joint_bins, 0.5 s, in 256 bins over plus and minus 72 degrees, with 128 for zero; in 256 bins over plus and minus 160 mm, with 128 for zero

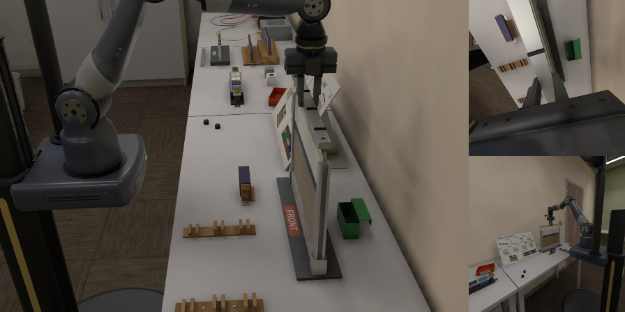R joints 8 41 54 0 85 82, 605 -73 351, -1 0 -100, 100 0 -1, 24. Torso joints 586. Base. Camera 425 -1127 801, 0 87 -49, 100 -2 -4

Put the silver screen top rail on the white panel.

128 129 127 128 128 128 0 128 128 128 128
